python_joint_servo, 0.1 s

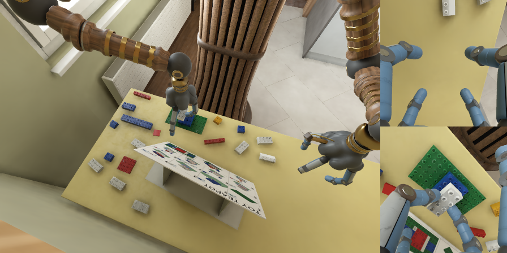R joints 37 79 -127 132 55 -72 16, 388 -95 784, 0 0 -100, 3 100 0, 24, tips 0 -21 178, 118 0 177, 0 23 178, -115 0 177. L joints 101 40 -93 125 44 -114 60, 450 461 843, -1 0 -100, -70 -71 0, 106, tips 0 63 179, 63 0 179, 0 -63 179, -63 0 179. Torso joints 353. Base. Camera 785 94 1493, -43 -16 -89, -35 94 0
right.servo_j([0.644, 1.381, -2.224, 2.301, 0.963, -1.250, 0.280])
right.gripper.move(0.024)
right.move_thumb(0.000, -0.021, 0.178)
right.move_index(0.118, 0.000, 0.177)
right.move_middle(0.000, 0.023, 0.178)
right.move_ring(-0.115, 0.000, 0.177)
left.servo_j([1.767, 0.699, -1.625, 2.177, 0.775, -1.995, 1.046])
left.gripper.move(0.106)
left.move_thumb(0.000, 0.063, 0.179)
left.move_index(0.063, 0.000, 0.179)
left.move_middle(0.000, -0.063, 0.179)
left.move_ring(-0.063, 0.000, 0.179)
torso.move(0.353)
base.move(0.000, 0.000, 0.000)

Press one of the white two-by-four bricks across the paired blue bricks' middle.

right.servo_j([0.616, 1.344, -2.242, 2.272, 0.930, -1.245, 0.280])
right.gripper.move(0.010)
right.move_thumb(0.000, 0.006, 0.159)
right.move_middle(0.000, -0.017, 0.149)
right.move_ring(-0.116, 0.000, 0.177)
left.servo_j([1.768, 0.699, -1.625, 2.178, 0.775, -1.995, 1.047])
